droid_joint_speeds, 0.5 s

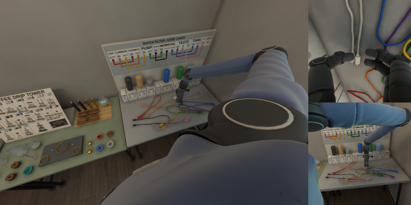R joints 62 79 -98 98 -46 -19 -43, 592 -684 30, 19 -10 -98, -82 53 -21, 25, tips 0 -25 159, 15 23 160, -15 23 160. Torso joints 877. Base. Head -34 52. Camera 117 -53 906, 51 -35 -79, -57 -82 0

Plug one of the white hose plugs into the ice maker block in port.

[-0.03, -0.02, -0.01, -0.04, 0.04, 0.01, -0.03, 0.83, 0.000, 0.000, 0.000, 0.000, 0.000, 0.000, 0.000, 0.000, 0.000, 0.000, 0.000, 0.000, 0.000, 0.00, 0.00]
